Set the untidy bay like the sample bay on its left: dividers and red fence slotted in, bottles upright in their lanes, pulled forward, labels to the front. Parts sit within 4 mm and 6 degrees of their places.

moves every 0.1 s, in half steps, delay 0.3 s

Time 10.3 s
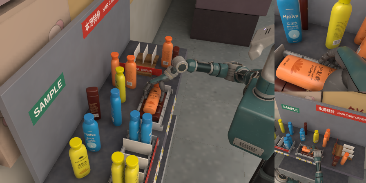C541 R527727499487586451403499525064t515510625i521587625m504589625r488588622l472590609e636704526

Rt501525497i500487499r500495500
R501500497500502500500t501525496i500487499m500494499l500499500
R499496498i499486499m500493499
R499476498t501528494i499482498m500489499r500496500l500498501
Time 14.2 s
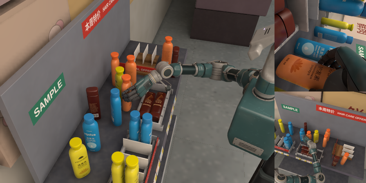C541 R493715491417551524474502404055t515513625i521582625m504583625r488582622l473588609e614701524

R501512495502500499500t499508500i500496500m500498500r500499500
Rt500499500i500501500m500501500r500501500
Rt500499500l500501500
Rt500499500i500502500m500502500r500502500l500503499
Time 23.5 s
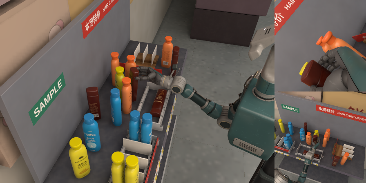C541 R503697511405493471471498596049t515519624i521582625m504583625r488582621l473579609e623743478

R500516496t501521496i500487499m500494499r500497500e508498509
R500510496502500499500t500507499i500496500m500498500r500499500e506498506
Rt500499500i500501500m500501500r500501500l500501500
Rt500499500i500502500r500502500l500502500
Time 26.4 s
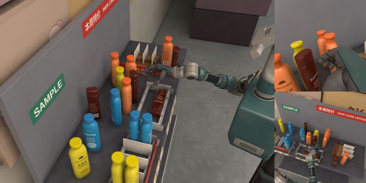C541 R520705508430566473443470577072t515503625i521590626m504591626r488591621l473591609e641714519

R516522472549480449500
R516526472549482449500
R517526471550482451500
R517528471550482451500
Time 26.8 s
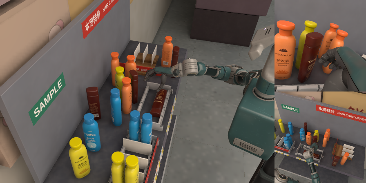C541 R525711504461592494423471556072t515503625i521590626m504591626r488591621l473591609e631705525

R518528473547482450500
R517528474544482453500
R514522480537486464500e449482493
R511516484527490475500
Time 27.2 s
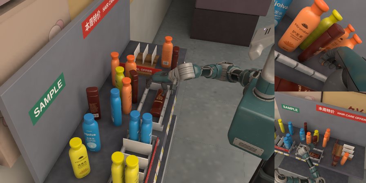C541 R530717501493596526408484536072t515503625i521590626m504591626r488591621l473591609e617702525

R506506491515496486500
hold
hold
R501500497
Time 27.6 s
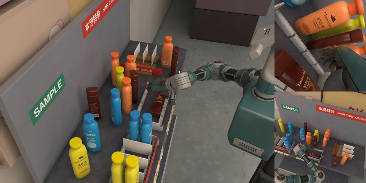C541 R534722498512587548403499525072t515503625i521590626m504591626r488591621l473591609e608699524

hold
hold
R500500496
R500502496
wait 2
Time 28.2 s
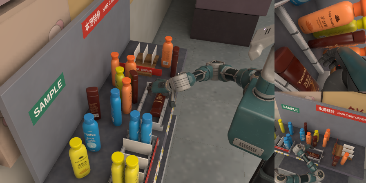C541 R534722498513586549403500526072t515503625i521590626m504591626r488591621l473591609e608699523

hold
R502514503499498498500t500502500r500498500l499500500
R503530510t500511500i500495500m500497499
R508546516498500497500t500502500i500499500m500499500
R506550517498500497500t500512500i500493500m500495500l500501500
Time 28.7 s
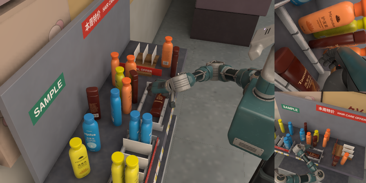C541 R534723498513586549403500525072t515503625i521590626m504591626r488591621l473591609e609700523

R505546516t500496500i500501500m500499500
R501534509
R488518507
R476506507m500501500
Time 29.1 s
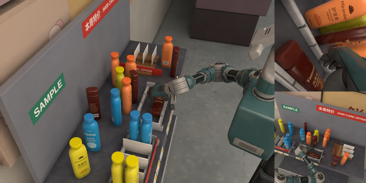C541 R535733502515587547403503525059t515512625i521585626m504587625r488589621l472590609e614703524

R469500507
R468500505
R482506501
R501510497t500499500i500498500m500497500r500497500l500497500
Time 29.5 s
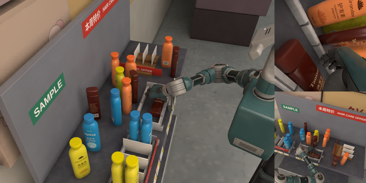C541 R531735504515587547403503525069t515504625i521588626m504588625r488589621l472591609e613703523

R509512495i500496500m500495500r500495500l500495500
R507506496r500495500l500495500
Ri500496500m500496500r500496500
Rt500504500i500499500m500499500
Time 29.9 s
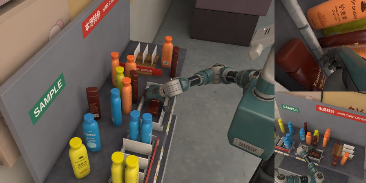C541 R529737504515587547403503525067t515504625i521586626m504586625r488587621l473587609e612704522

Rt501513500i500495500m500497500
Rt502524498i500490499m500495499
R501500497t502530496i500485498m500491499r500496500l500497500
Rt500499500i500502500m500501500r500499500l500499500
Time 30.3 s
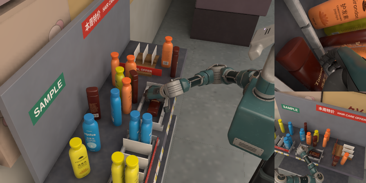C541 R529737504515587547403503525060t515508625i521583626m504582625r488583621l473585609e613704522

Rt500496500
Rm500502500r500502500l500502500
Rt501511499i500494500m500497500r500494500l500494500
Rt501524496i500488499m500493499
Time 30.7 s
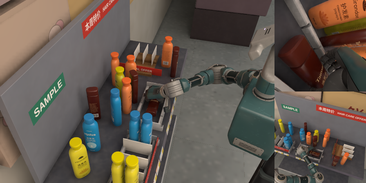C541 R529737504514587547403502525054t515513625i521582625m504582625r488581621l473583609e613704522

Rt502532493i499483498m500491499
Rt502529493i499483497m500491498
R501486497i499482497m500490498r500499500l500499500
R501462497m500489498r500496499e492480510
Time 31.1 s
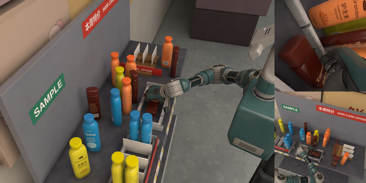C541 R529738504515587547403503525049t515517624i521581626m504581625r488576621l473578609e613704522

R493438488490500503500
R485426472474502511500
R474428453458506519500
R467436441443508525500
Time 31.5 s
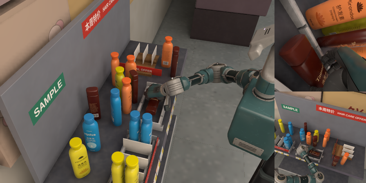C541 R529731504514588545403503525048t516517624i521581625m504580625r487574621l473577609e611702523

R462444434435508528500
R462448434433510529500e498524485
R461448432433510529500t500528493r500499500
R461450432434510530500
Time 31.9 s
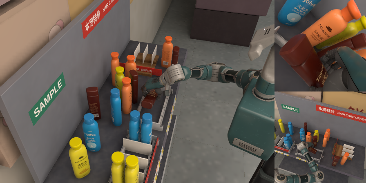C541 R522719491500600509405497530048t516517624i521581625m504580625r487573621l473577609e608703522

R463454431434508530500
R463454431433508529500
R463456431435508528500
R461458432437510527500
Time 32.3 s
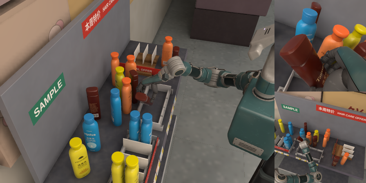C541 R513708476479591463408494538048t515517624i521581625m504580625r487574621l473577609e608711516

R468472440446508523500
R477494453460506519500
R486528469475504513500
R495560484487502506500
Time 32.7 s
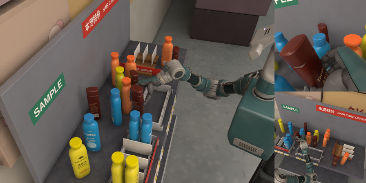C541 R505699461462561430411497546048t515517624i521581625m504581625r487574621l473577609e606723505

R500574493
R501568497
R501544497
R501520497
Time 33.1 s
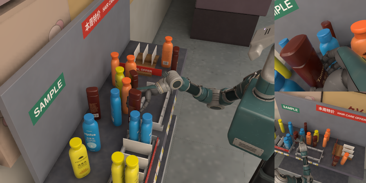C541 R503708457457549424412498548048t514517624i521581625m504581625r487574621l473577609e612731498

hold
hold
hold
hold
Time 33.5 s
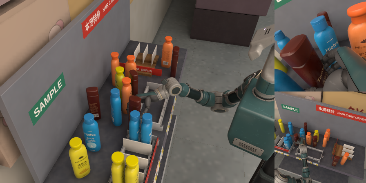C541 R503714457457549424412498548048t514517624i521581625m504581625r487574621l473577609e615732496

hold
R501496497
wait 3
R500508496503500501500
R497518495504498500500
R496524493504498500500
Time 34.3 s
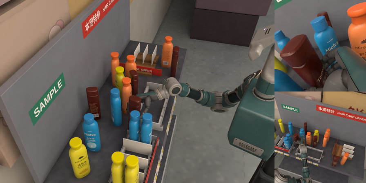C541 R503714457457549424412498548048t514517624i521581625m504581625r487574621l473577609e615732496

R497520495504498500500t502521495i500487498m500492498
R500512496t501507499i500495500m500497500r500499500
Rt500499500i500501500m500501500r500501500l500501500
Rt500499500i500502500m500502500r500502500l500502500
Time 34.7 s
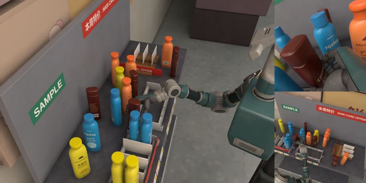C541 R502718457458552425412496547049t514517624i521581625m504581625r487574621l473577609e615733496

Rt500499500i500502500m500502500r500503500l500503500
Rt500499500i500502500m500502500r500503500l500503500
Rt500494500i500505500m500505500r500508500l500507500
Rt500491500i500508500m500507500r500511500l500508500
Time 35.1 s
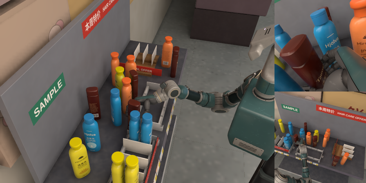C541 R502719457458552425412496547054t515514624i521583625m504583626r487575621l473579609e616733496

hold
Rt500496500i500501500m500501500
Ri500497500m500498500
R501500497i500496500r500501501
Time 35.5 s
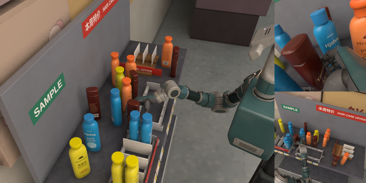C541 R502719457458552425412496547068t515507624i521591626m504589626r487586621l473587609e616733496

hold
Rt501501500
hold
R503496501t500499500i500502500m500502500r500502500l500504499
R509480511
R513464522
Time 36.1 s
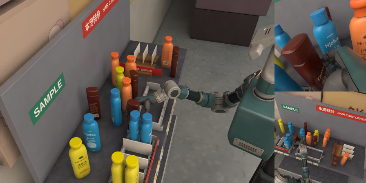C541 R502719457458552425412496547066t515506624i521587626m504588626r487588622l473588609e616733496

R516456526t500499500l500501500
R513460522
R510474513
hold
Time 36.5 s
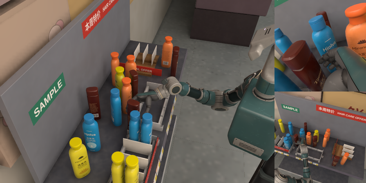C541 R504713461458552425412496547069t515505624i521589626m504589626r487590622l473592608e616731499

hold
hold
hold
hold
R501494497e501490506
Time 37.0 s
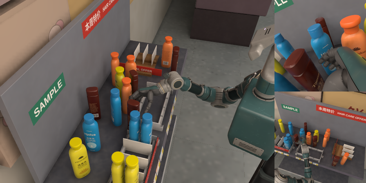C541 R505710463459552425412496547070t515505624i521589626m504589626r487590622l473592608e616729501

R501484497e501480506
R501472497e502470503
R501462497e500462500
R501454497e498456501
R501444497e495452503
R501446497e497452502
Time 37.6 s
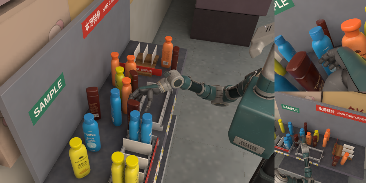C541 R505706463459552425412496547070t515505624i521589626m504589626r487590622l473592608e616724502

R501450497e498454501
R501458497e503456501
R501458497e503456501
R501456497e501456502
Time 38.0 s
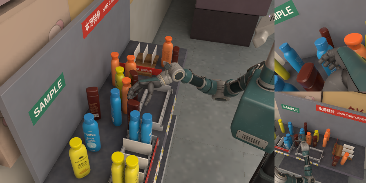C541 R505695463459552425412496547070t515505624i521589626m504589626r487590622l473592608e615714502

R501458497e500458500
R500456496e500458500
R500456496e500456500
R501454497e501456502
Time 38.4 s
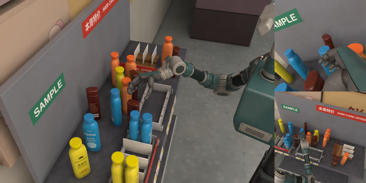C541 R505686463459552425412496547070t515505624i521589626m504589626r487590622l473592608e615705502

R501456497e501456502
R501456497e501456502
R502458496e503456501
R502458496e503458501
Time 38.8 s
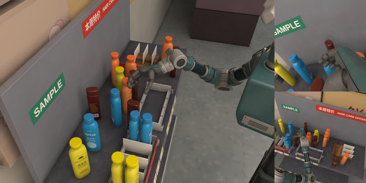C541 R505677463459552425412496547070t515505624i521589626m504589626r487590622l473592608e615696502

R501456497e500458500
R500458496e500458500
R500458496e501458502
R501464497e504460500
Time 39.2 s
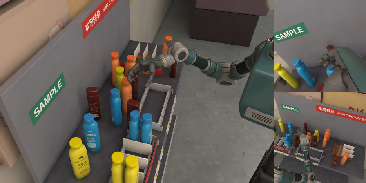C541 R505668463459552425412496547070t515505624i521589626m504589626r487590622l473592608e615687502

R501472497e508464498
R501484497e506476499
hold
hold
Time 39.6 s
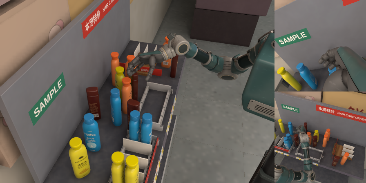C541 R505660463459552425412496547070t515505624i521589626m504589626r487590622l473592608e616678502

hold
hold
hold
B501499500
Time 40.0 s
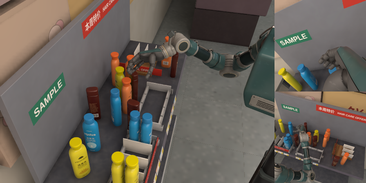C541 R505659463459552425412496547070t515505624i521589626m504589626r487590622l473592608e616677502

B503494500
B507486500
B511478500
B515471500
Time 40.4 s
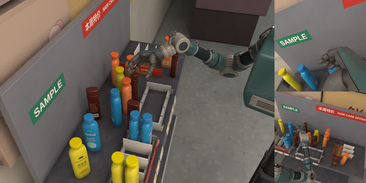C541 R505658463459552425412496547070t515505624i521589626m504589626r487590622l473592608e616677503

B518465500
B521459500
B523454500
B525450500
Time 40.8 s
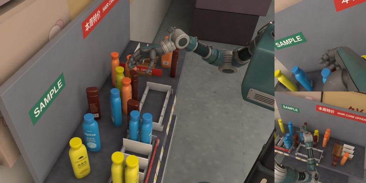C541 R506658476459552425412496547070t515505624i521589626m504589626r487590622l473592608e618677515

B527448500
B528446500
B528445500
B528446500
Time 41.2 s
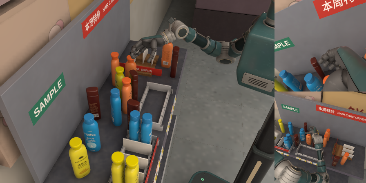C541 R509658499459552425412496547070t515505624i521589626m504589626r487590622l473592608e620677538

B527448500
B525450501
B523454501
B521458500
